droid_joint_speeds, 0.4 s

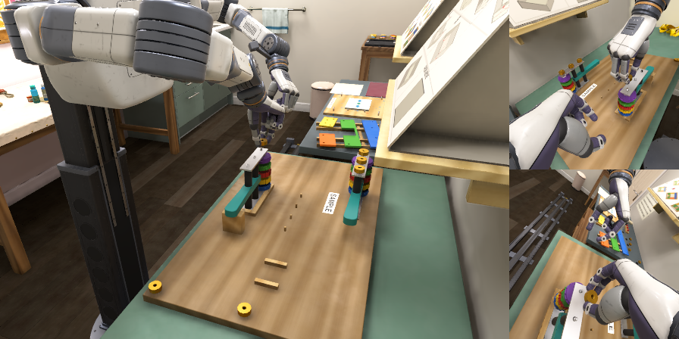R joints 93 17 -111 116 62 -38 35, 379 100 184, 0 0 -100, 21 98 0, 17, tips 15 30 125, 24 62 125, 6 63 126, -10 43 56, -22 42 51. L joints 94 95 -118 129 103 -34 -4, 355 266 194, -22 -37 -90, -86 50 0, 15, tips 15 -26 125, 15 -68 125, 6 -43 74, -10 -41 66, -21 -39 60. Torso joints 798. Base. Camera 687 -747 567, -32 83 -46, 93 36 -1

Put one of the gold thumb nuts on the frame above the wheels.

[-0.03, -0.10, -0.01, -0.08, 0.07, 0.05, -0.13, 0.98, 0.000, 0.000, 0.000, 0.000, 0.000, 0.000, 0.000, 0.000, 0.000, 0.000, 0.000, 0.000, 0.000, 0.000, 0.000, 0.00, 0.00, 0.00, 0.00, 0.00, 0.00, 0.00, 0.85, 0.000, 0.000, 0.000, 0.000, 0.000, 0.000, 0.000, 0.000, 0.000, 0.000, 0.000, 0.000, 0.000, 0.000, 0.000, 0.000, 0.000, 0.000, 0.000]
